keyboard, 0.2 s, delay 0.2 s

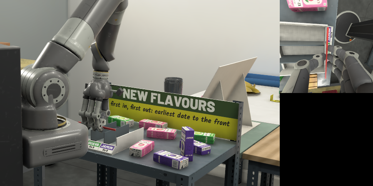R -151 469 1699, -7 99 -11, -54 -13 -83, 0, tips 0 -12 175, 30 9 178, 0 10 178, -30 10 177. Base. Camera 560, 1 20 98, 100 -3 0

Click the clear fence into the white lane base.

> a1 f7
